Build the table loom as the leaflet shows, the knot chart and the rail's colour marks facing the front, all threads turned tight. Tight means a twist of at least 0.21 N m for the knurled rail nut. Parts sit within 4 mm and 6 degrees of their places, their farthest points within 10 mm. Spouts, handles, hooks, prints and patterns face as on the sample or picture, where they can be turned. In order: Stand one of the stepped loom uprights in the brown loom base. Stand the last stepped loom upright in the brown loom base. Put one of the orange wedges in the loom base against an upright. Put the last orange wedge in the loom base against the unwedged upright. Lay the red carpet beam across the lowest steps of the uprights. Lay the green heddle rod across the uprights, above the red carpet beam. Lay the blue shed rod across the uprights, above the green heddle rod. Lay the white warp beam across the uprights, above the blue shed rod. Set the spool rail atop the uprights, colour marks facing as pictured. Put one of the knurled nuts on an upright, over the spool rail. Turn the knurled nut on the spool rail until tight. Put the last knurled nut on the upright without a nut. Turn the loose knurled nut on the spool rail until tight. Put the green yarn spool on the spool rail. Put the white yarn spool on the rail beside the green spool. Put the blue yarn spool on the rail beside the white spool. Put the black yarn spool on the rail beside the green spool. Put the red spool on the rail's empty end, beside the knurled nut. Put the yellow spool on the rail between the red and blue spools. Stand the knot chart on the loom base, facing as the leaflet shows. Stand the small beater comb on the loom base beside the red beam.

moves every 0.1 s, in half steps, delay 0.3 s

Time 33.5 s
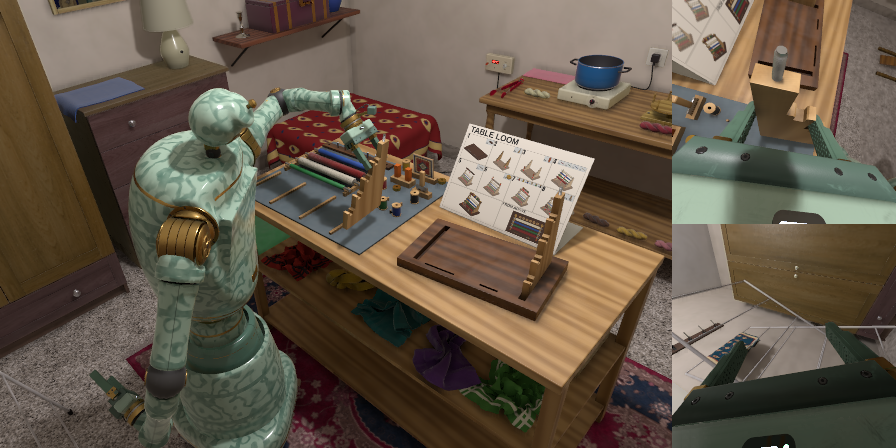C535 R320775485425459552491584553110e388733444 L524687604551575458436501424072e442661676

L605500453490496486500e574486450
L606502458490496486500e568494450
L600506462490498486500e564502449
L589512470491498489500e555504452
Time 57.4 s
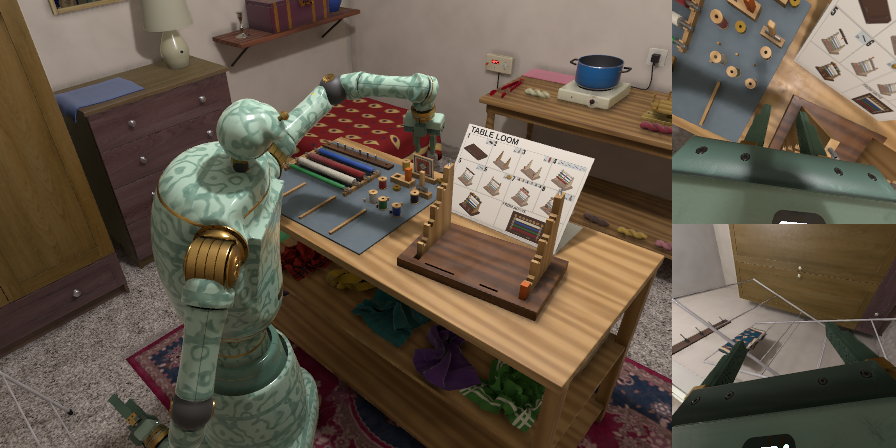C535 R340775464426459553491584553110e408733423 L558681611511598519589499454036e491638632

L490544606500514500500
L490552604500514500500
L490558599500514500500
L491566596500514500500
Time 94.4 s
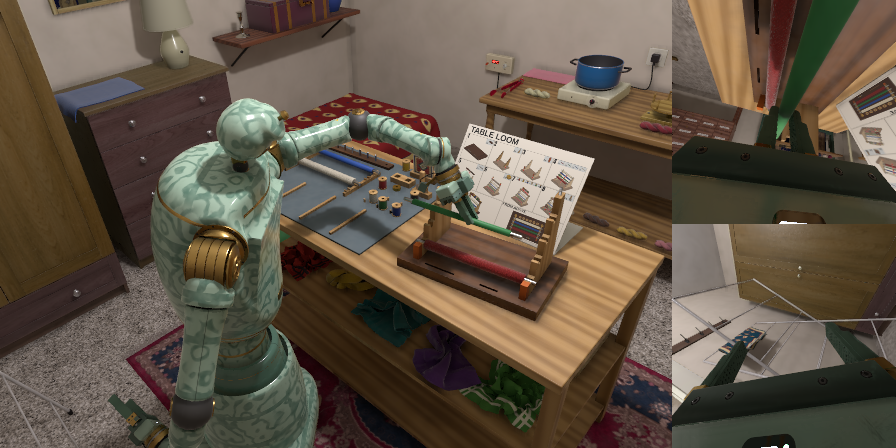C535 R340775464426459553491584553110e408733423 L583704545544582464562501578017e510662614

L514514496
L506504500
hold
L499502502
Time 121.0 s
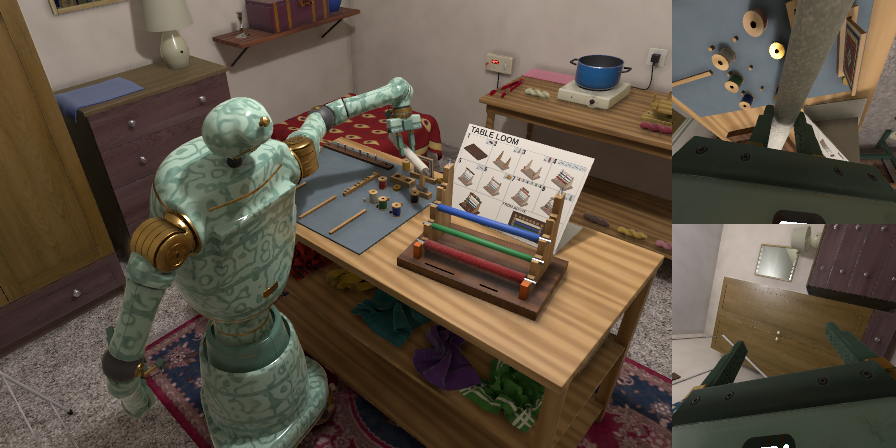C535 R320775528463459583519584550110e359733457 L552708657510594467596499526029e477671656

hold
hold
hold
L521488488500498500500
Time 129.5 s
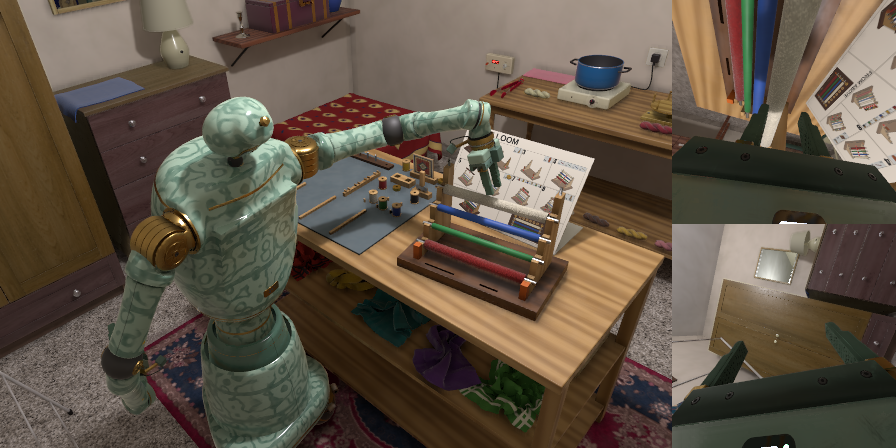C535 R321775527462459583519584550110e359733458 L600689563529594480558499581042e533667617

B517494575
B517494573
B515495567
B513495558
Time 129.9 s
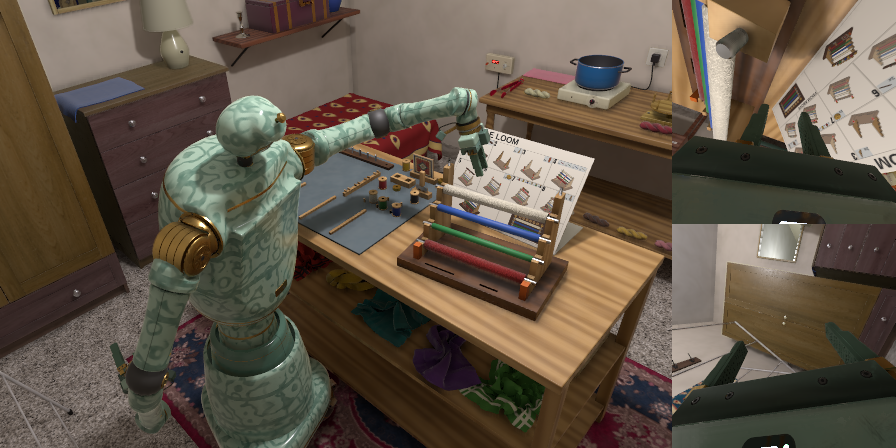C535 R329775506448459575509584553110e380733445 L597689592532594486543499590042e522667633

B510496546
B507497532
B504499516
hold
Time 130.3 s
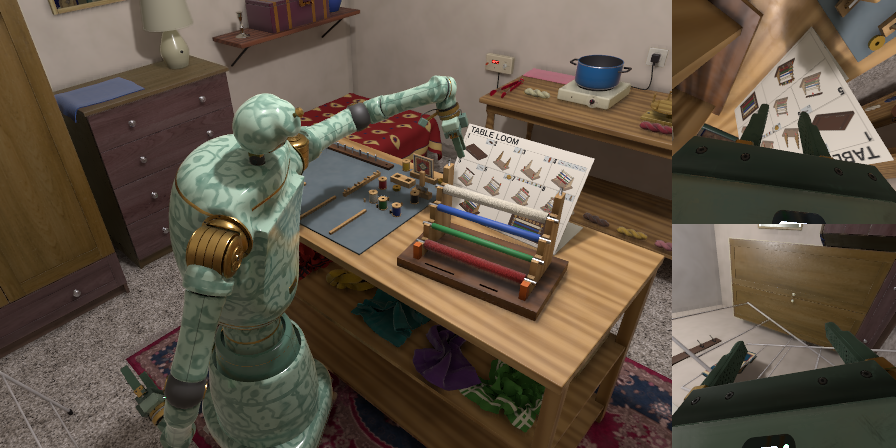C535 R343775486434459563499584554110e404733436 L588689623534594492524500597042e506667648

hold
hold
hold
hold
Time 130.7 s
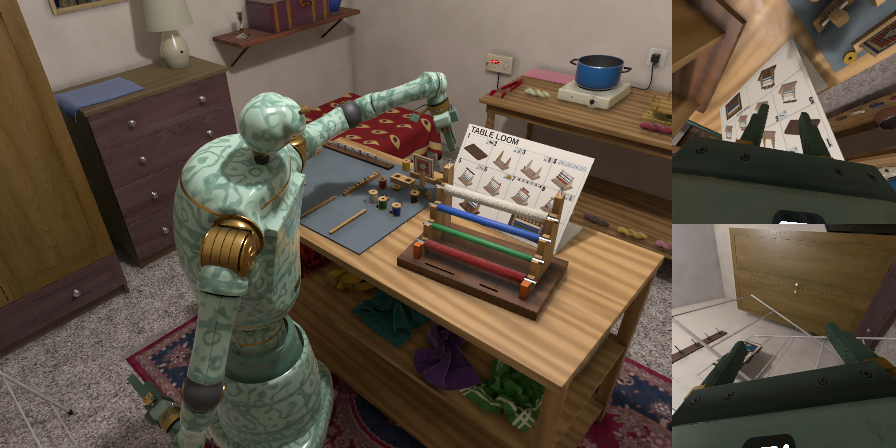C535 R347775480430459559496584553110e412733434 L584689632535594494518500598042e501667652

R498506499 L500506500
R498516499e500504487 L500518500e507516498
R498532499e502522488 L502536501e511536497
R498546499499500502500e504538495 L503554499499500502500e513550500
R498554499e503544503 L503558499e510550503
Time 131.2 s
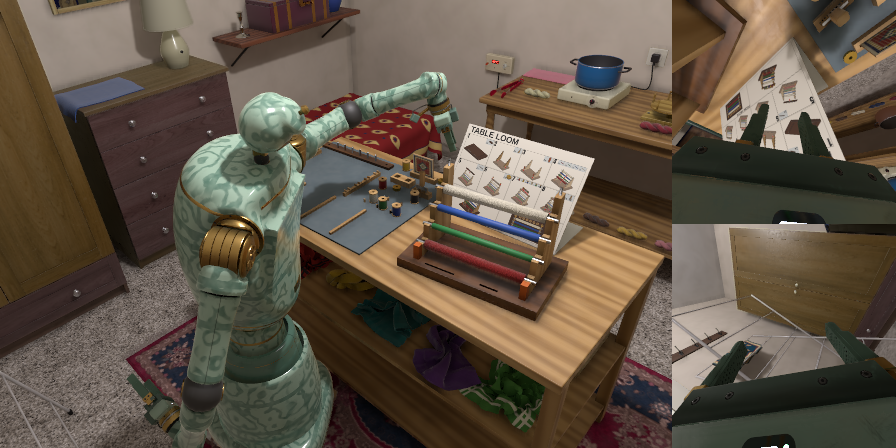C535 R347775480430459559496584554110e412733434 L584689632535594494518499598042e501667652

R498554499e504542501 L497550501e507546504
R498550499e506538494 L497540503e505542504
R500542500501500498500e507530479 L496530501e508540502
R500528500e505516472 L496514499e508526501
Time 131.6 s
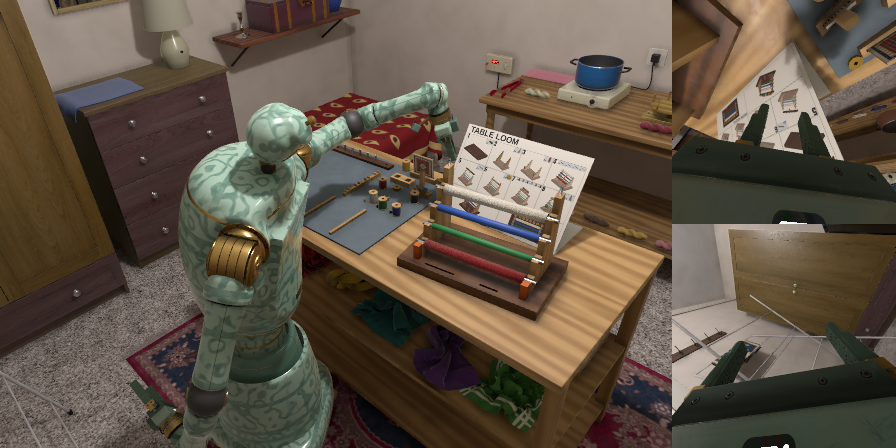C535 R347782480431458559495584553110e412741436 L585699631534594494518500598042e503677653

Re503500476 L497502501501500498500
L497498501
hold
hold
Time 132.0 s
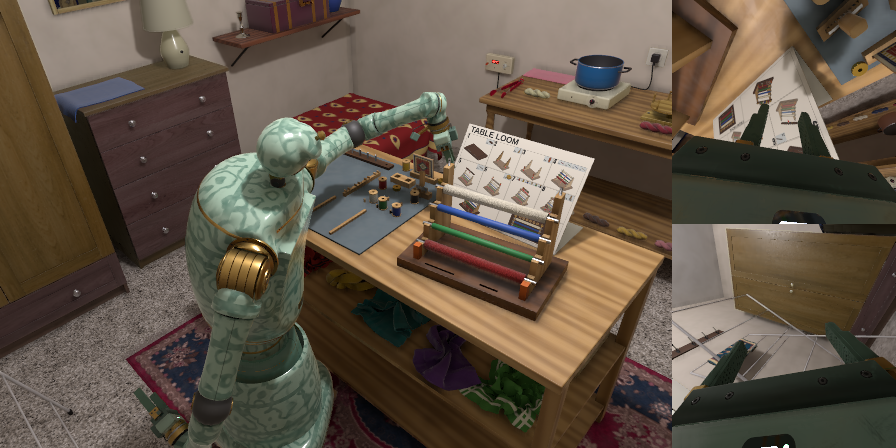C535 R347790481431459559495584554110e413749436 L584705631534594494518500598042e503686654

L488508519500492500500
L472508542498482499500
L462508555499470497500
L461510557499464496500
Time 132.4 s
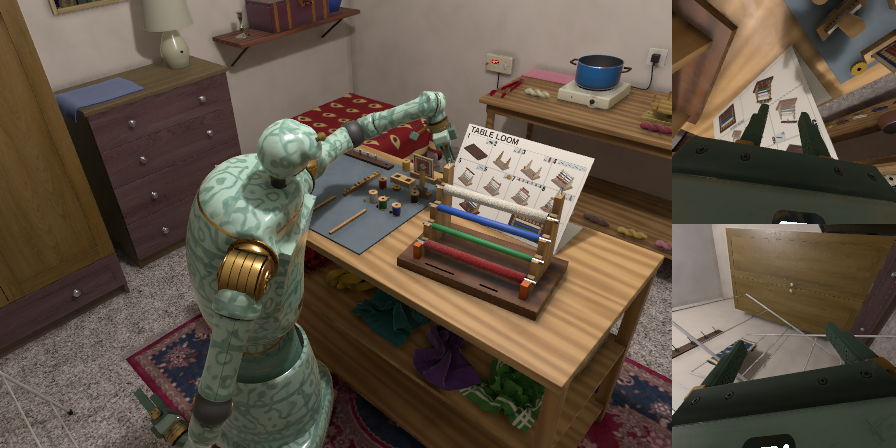C535 R347790480430459559496584554110e414749435 L584704632535594494518499598042e503685654

L463510558501462496500
L462510559501460498500
L460510559501460498500
L460510559501460496512
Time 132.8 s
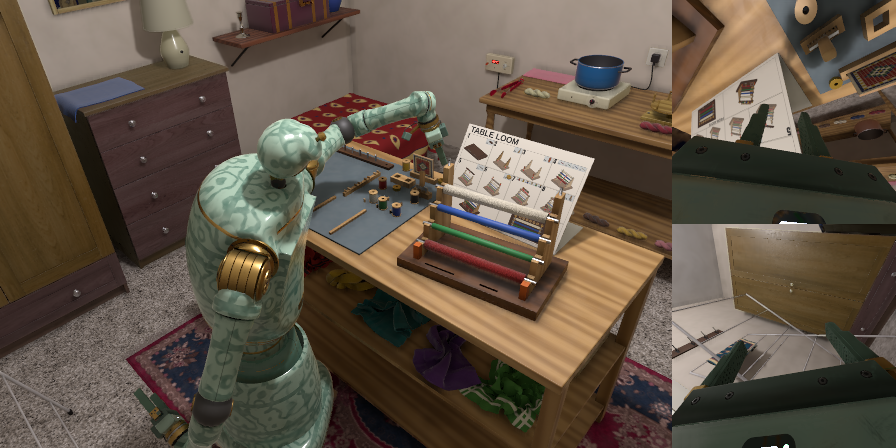C535 R347790481430459559496584554110e414749435 L578705641537593501499500600042e493683659

L460508559501460496500
L460510559501460496500
L460510559503460499500
L459510558503460499500
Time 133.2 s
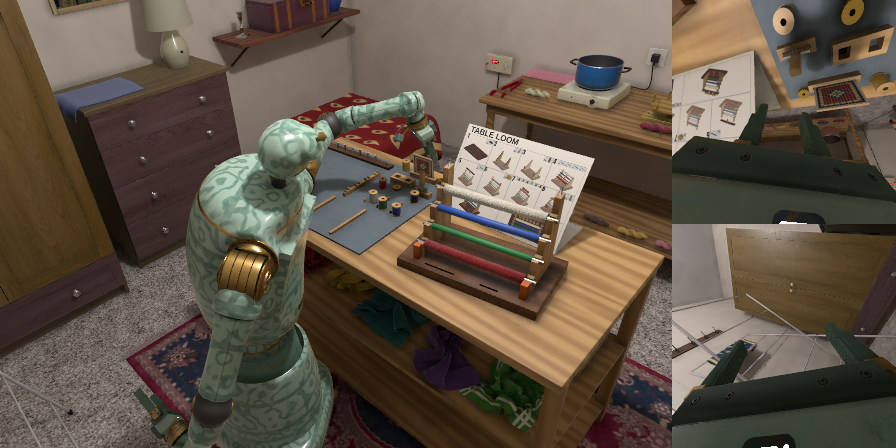C535 R347790480430459559496584554110e414749435 L571707652538592510474500597044e482680663

L459510558503460497500
L459510558503462497500
L459510556503462497500
L459512558503460499500
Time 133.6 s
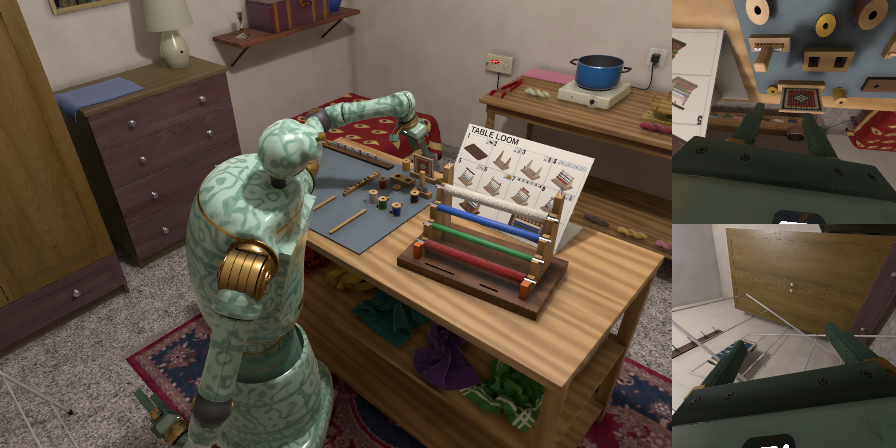C535 R347790480430459559496584554110e414749435 L562708666534591524444499583054e474676664

L459510558503460499500
L459510558504460499500
L457510556504460499500e485492500
L457510556505460497500e485494500
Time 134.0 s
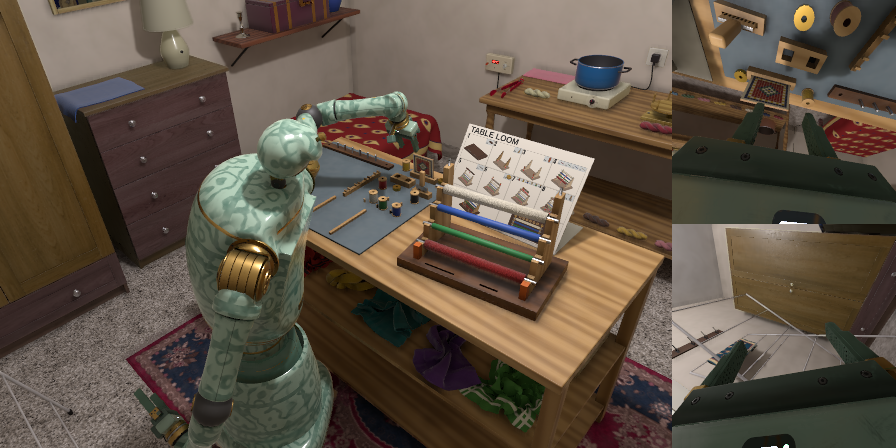C535 R347790480430459559496584554110e414749435 L553710678528590534423500564054e467673665

L457510558505460497500e484492499
L455512557504460499500e490492499
L457512556504460499500
L457512556504460499500
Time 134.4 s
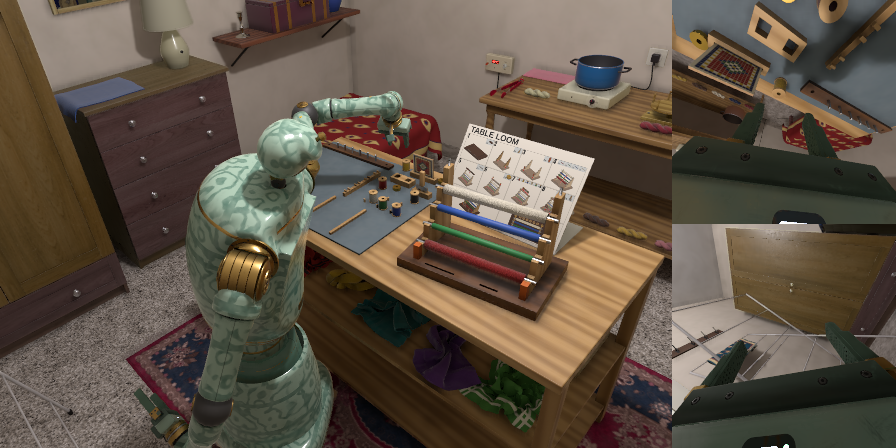C535 R347790480430459559496584554110e414749436 L544711690518588543408500539054e463671665

L455512555504460501500
L456512553504460501500
L456512553504462501500
L456512553506462500500
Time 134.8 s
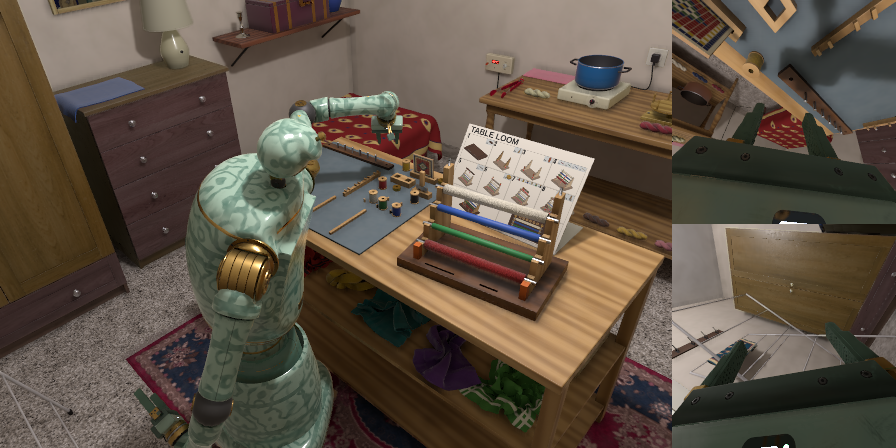C535 R347790480430459559496584554110e414749436 L535713702505587549401500511054e462669664

L456514553506460500500
L457514551506460502500
L457514551504460501500
L457516551504460501500
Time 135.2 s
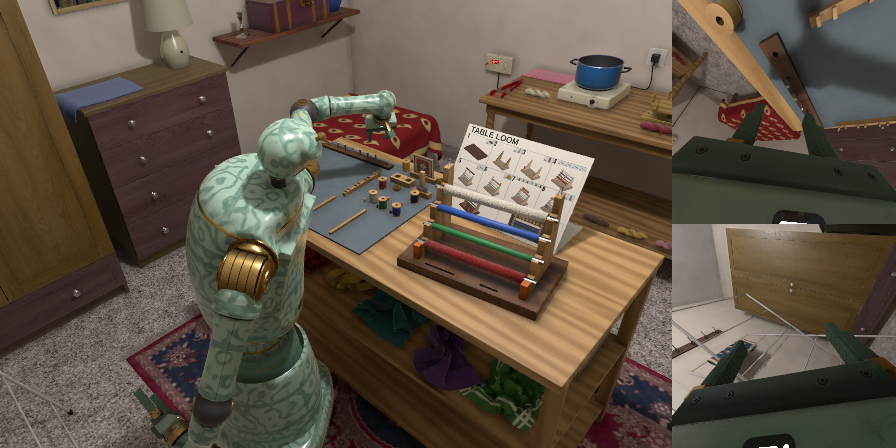C535 R347790480431459559496584554110e414749436 L527715711492586550401500486054e463668664

L457518551505460504500
L458520547505462504500
L460524546506462502500
L463526545504464501500
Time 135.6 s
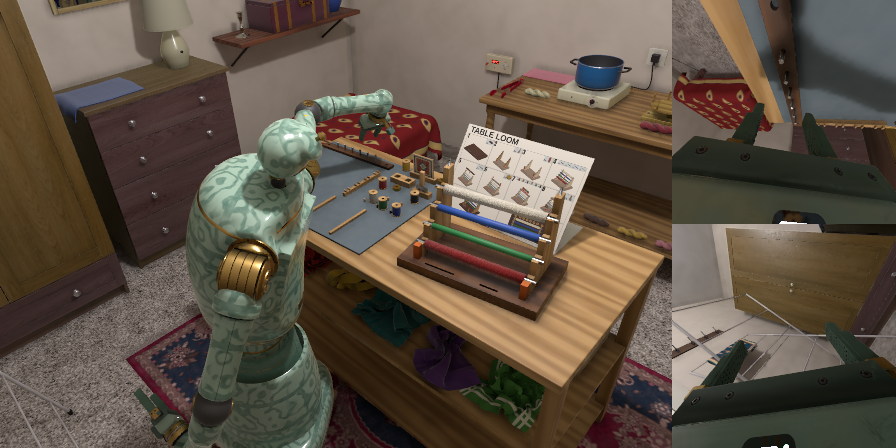C535 R347790480431459559496584554110e414749436 L517718724475584548411500454054e467670664

L471530533501474503500
L481528519501488503500
L493516508502496501500
L497506501
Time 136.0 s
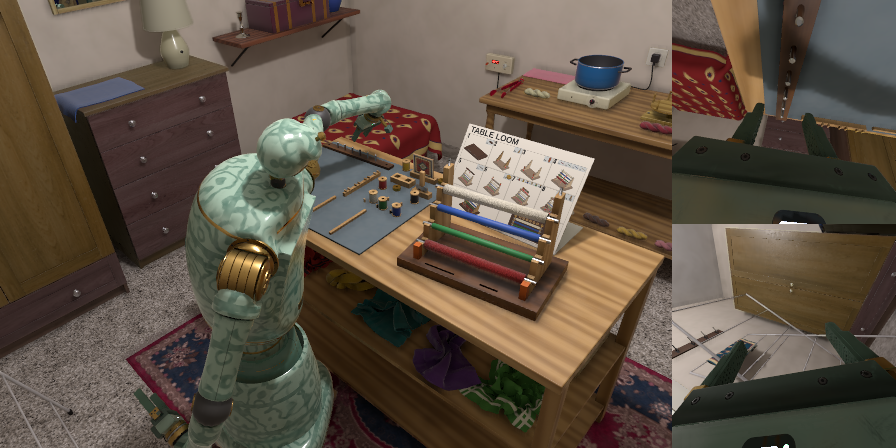C535 R347790480430459559496584554110e414749436 L509722734461583541427500432054e476676664

hold
hold
L497522501
L497542501
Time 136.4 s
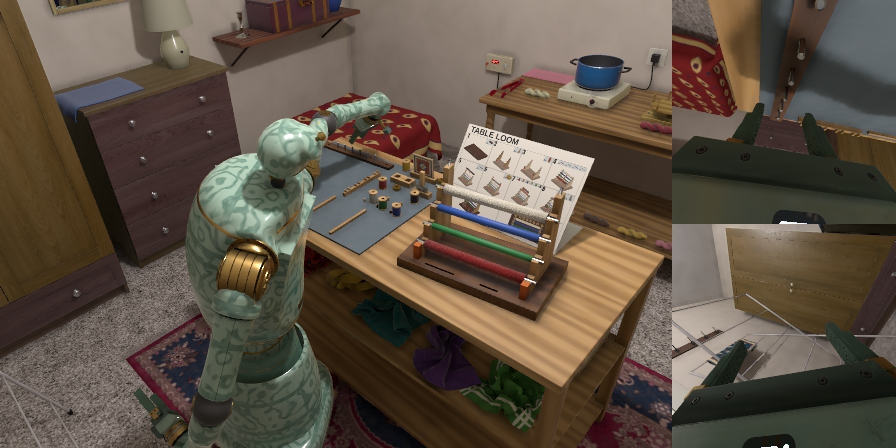C535 R347790480430459559496584554110e414749436 L507726736458582539432500427054e479679664

L497552501
L498552499
L498550499
L500546500
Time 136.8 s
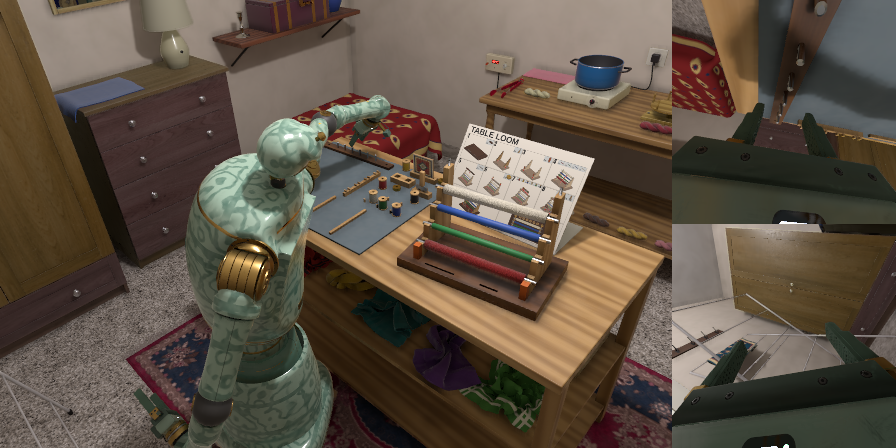C535 R347790480430459559496584554110e414749436 L506730736458582539432500427054e479680664

L500536500
L500524500
L501514498
L500508500
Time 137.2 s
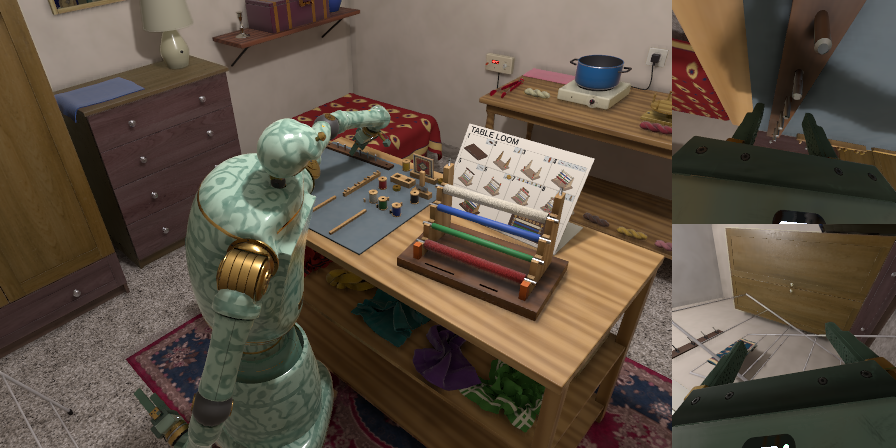C535 R347790481430459559496584554110e414749436 L506740737458582539431500427054e481683663

hold
hold
L498502499
L498502499503500499460
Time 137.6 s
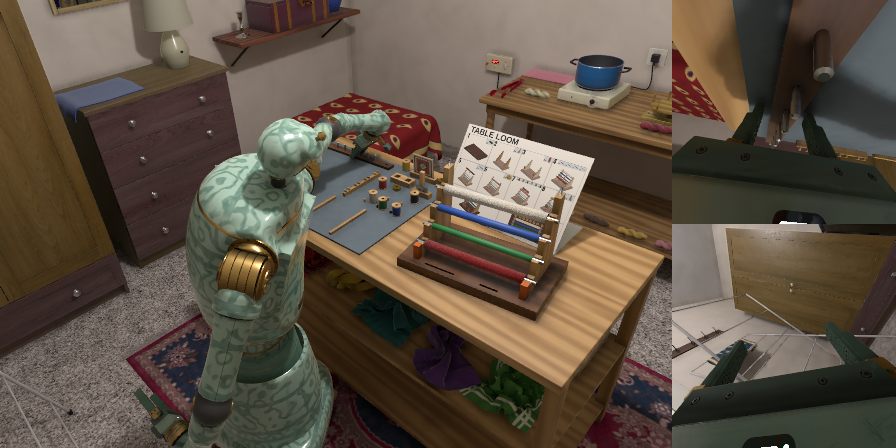C535 R347790480430459559496584554110e414749436 L507743737458582539431500427054e482684663

L500502500503500499460
L500502500500500500463
hold
hold
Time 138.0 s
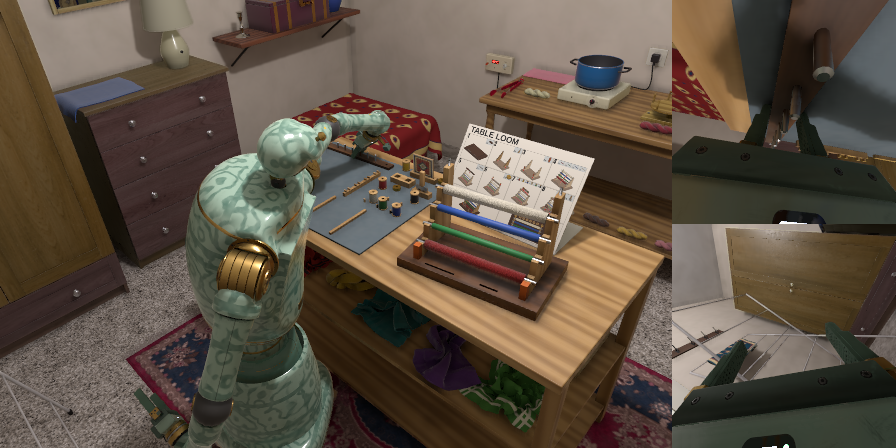C535 R347790480430459559496584554110e414749436 L506743737459582540431501427035e482684663

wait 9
L499482502
L500462500
L497452495
L500452487500502500500
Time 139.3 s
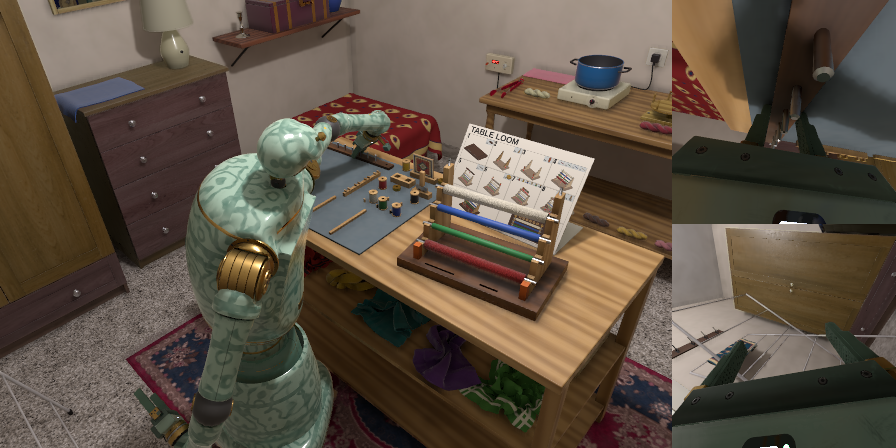C535 R347790480430459559496584554110e414749436 L506743736458582540431501427035e482684663

L507452471500512500500e452456506
L513448452500524500500e433446506
L514448437498532499500
L515450431497536501500
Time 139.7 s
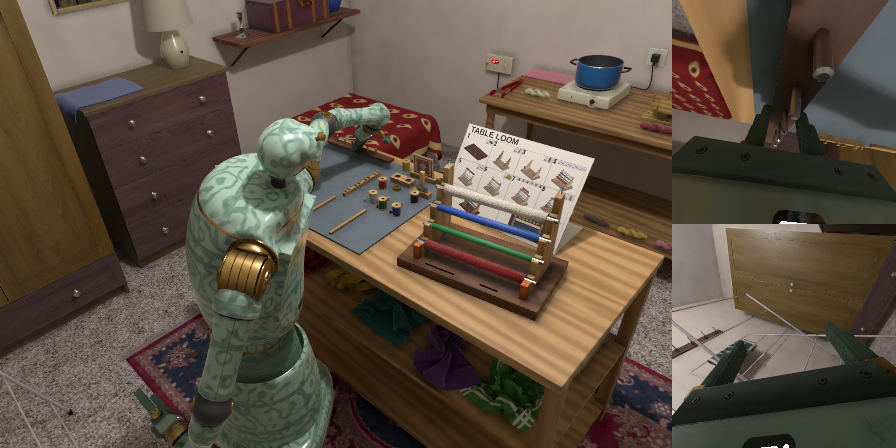C535 R347790480430459559496584554110e414749436 L507734735459582540431501428035e478679664

L520452429497538501500
L525454428498540499500
L525454426498540499500
L527456427498538499500
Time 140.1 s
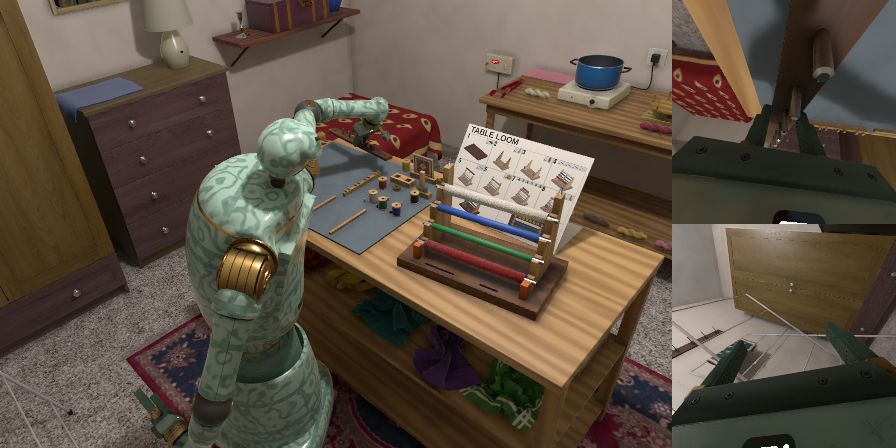C535 R347790480430459559496584554110e414749436 L510723724468582548417501444035e465668664

L530458426497538501500e467484492
L532460426499540502500
L532460424500540500500
L533462422498538499500
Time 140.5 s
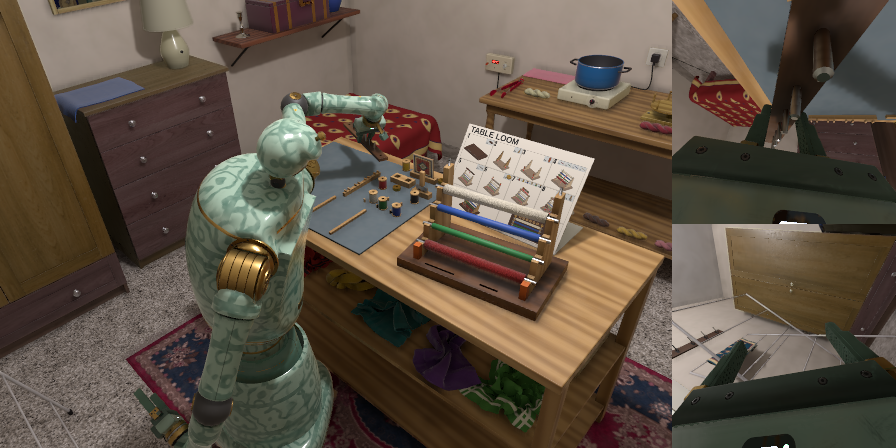C535 R347790480430459559496584554110e414749436 L515713709483582555405501469035e455660662

L535462423498540499500
L537464424499540502500e498498499
L537464422500540500500e504502501
L537466422498540499500e510502501
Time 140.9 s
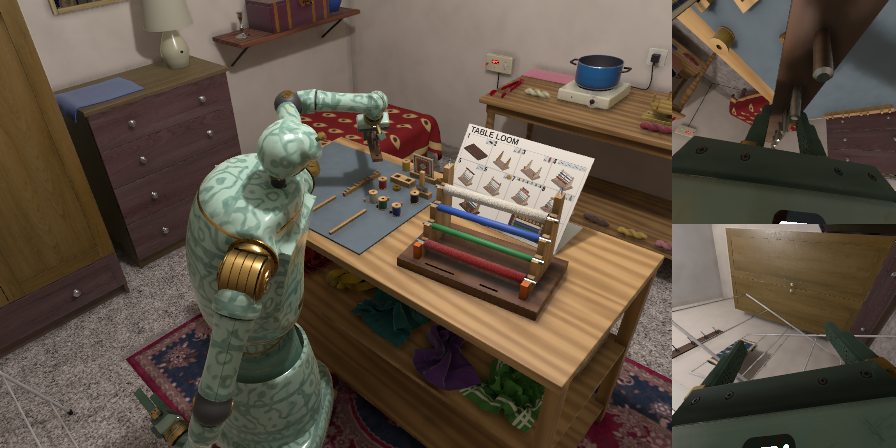C535 R347790480430459559496584554110e414749436 L521704693499582558400500497035e451658661

L539466422498540499500e518500502
L540468420500540500500e526502504
L542470419500540500500e532504506
L542470421498540499500e538506506
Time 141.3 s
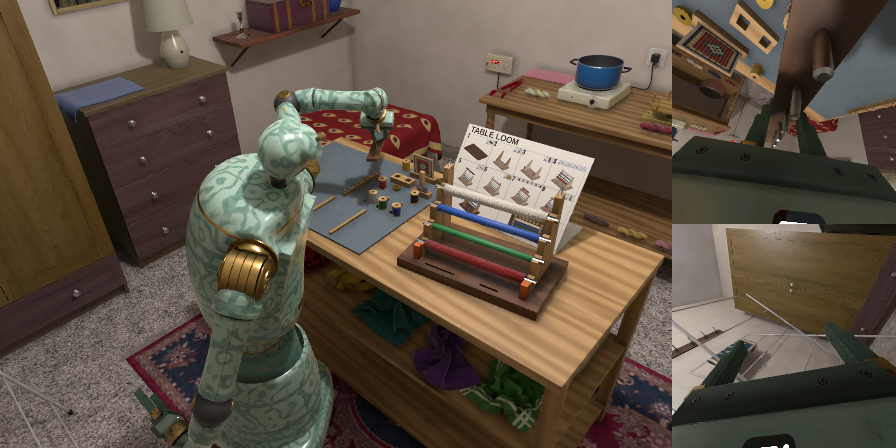C535 R347790481430459559496584554110e414749436 L529696677515582556403500526035e451658661

L542472421498540499500e547510504
L542472421498540499500
L544474420500538500500
L544474422500538500500
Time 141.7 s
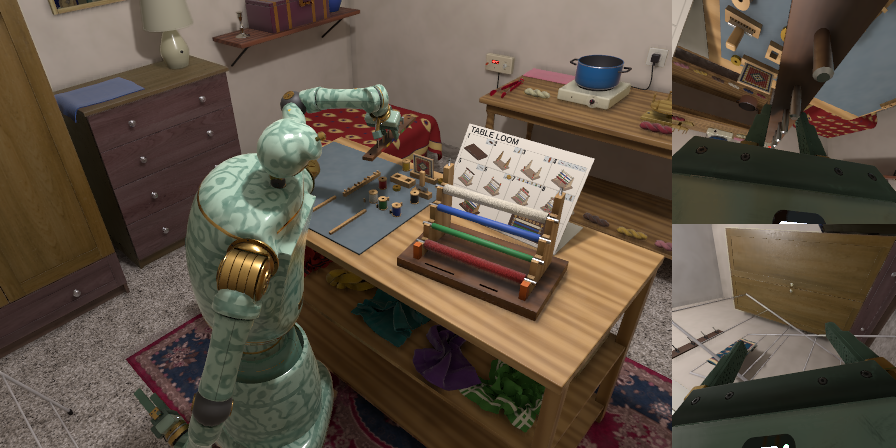C535 R347790480430459559496584554110e414749436 L537689660529582549415499552035e457660662

L544476422498540499500
L545476424498540499500
L545478424498538499500
L548478423499538497500
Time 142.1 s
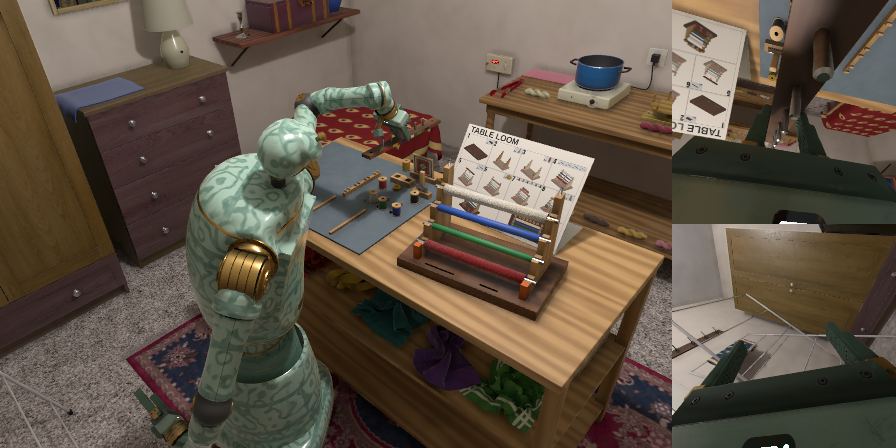C535 R347790480431459559496584554110e414749436 L547683643542582540432499574035e469663663

L548476421499540497500
L550478421499540497500
L552480422499540497500
L552480422499540497500e538458466
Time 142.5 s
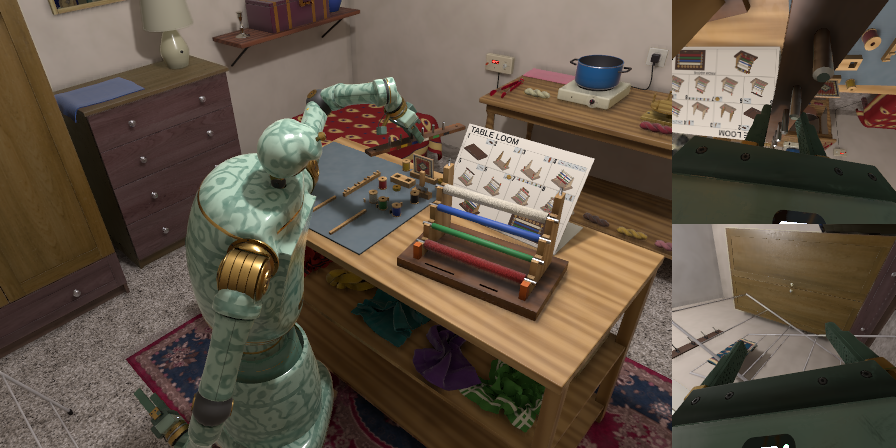C535 R347790480430459559496584554110e414749436 L556678627551582526455499589035e478657660

L554480423499540497500e543462463
L554482423499538497500e544464461
L554484423499538497500e544468459
L556486423499540497500
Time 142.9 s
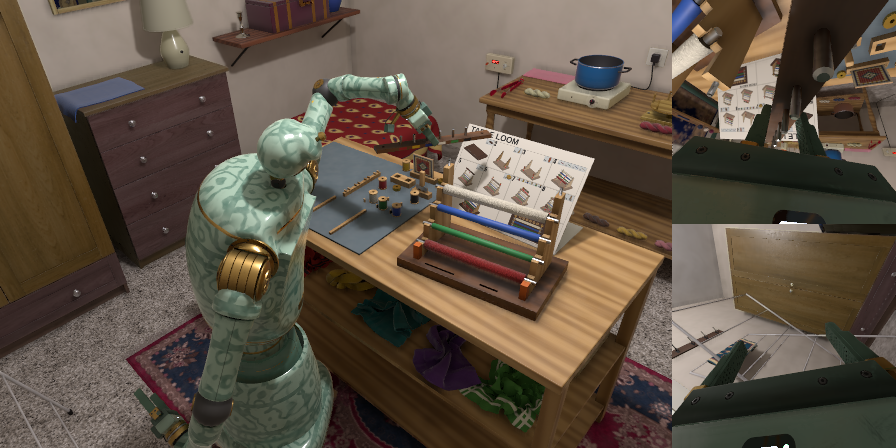C535 R347790480431459559496584554110e414749436 L566673610556582511483499599035e485647653

L557488426499540497500
L557490426501538498500
L557492426501538498500
L559494426499540497500
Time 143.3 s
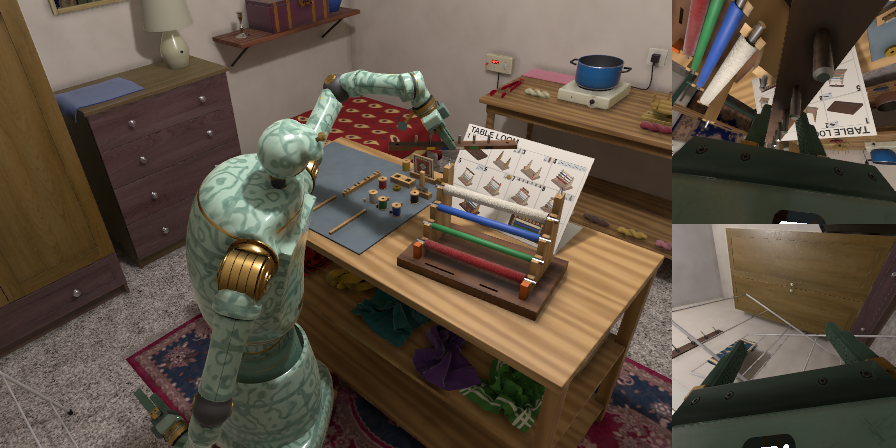C535 R347790480430459559496584554110e414749435 L577670593556582494511499599035e495642646

L560498429499540497500
L562502431499538497500
L558506435499534497500
L554512444499528497500
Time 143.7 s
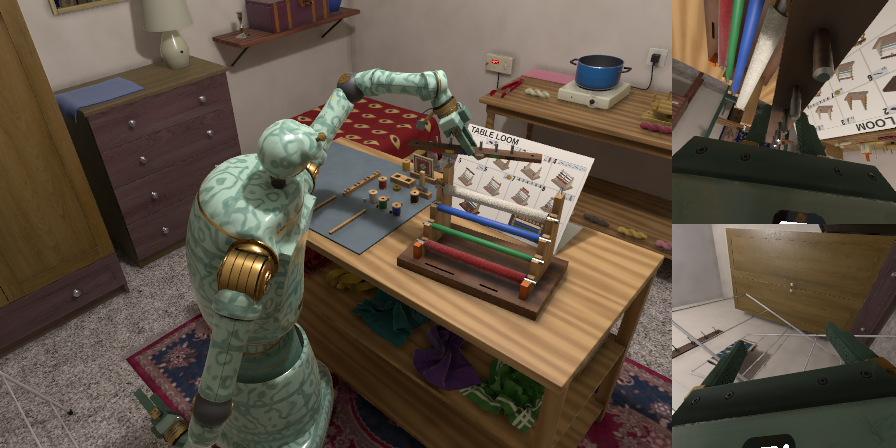C535 R347790480431459559496584554110e414749435 L589668578552583479539499592035e506639636

L539518462499516497500
L524518478501506498500
L511512491
hold
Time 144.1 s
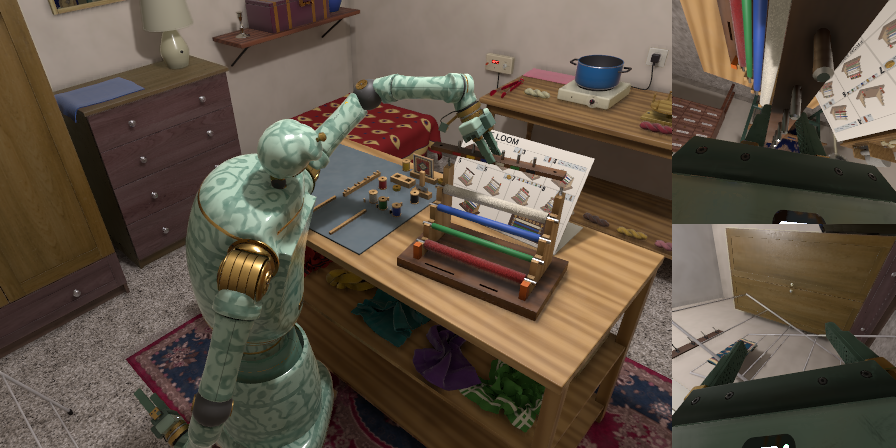C535 R347790480431459559496584554110e414749435 L601669564545582466561500579035e518642624

hold
hold
L497512501499500497500e502506507
L499524502
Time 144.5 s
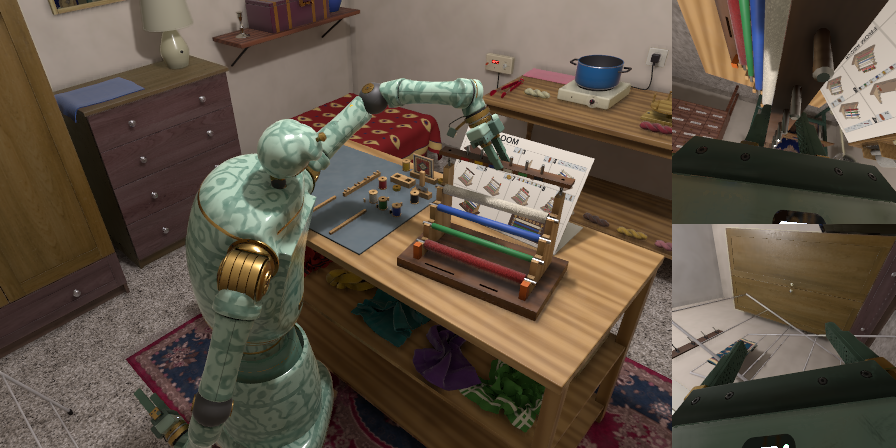C535 R347790480430459559496584554110e414749435 L604672561545582465563499578035e521643621

L499528504
L499526502
L498524499
L498526499
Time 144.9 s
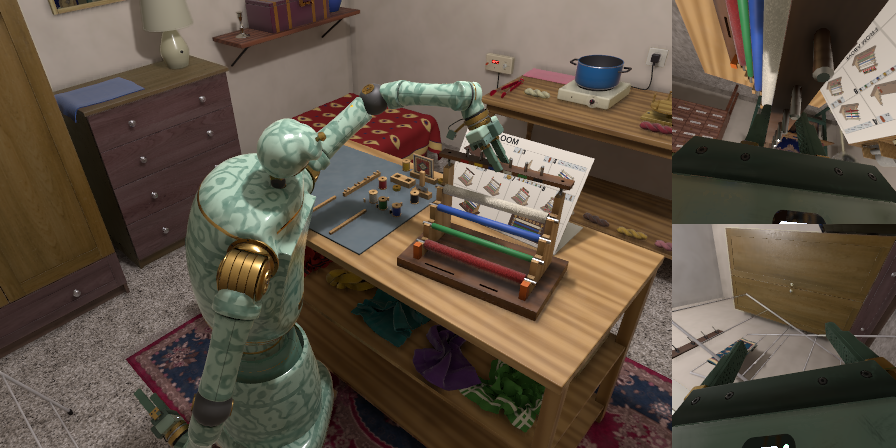C535 R347790480430459559496584554110e414749436 L604674561546582464563499578035e521644622

L497524501
L497520501
hold
hold
